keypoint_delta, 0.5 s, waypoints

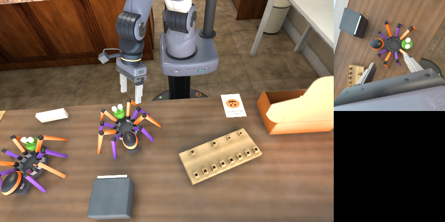R -162 493 444, -18 93 -33, -67 12 73, 80. Base. Camera 687, -6 80 59, 100 7 0

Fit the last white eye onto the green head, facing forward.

done
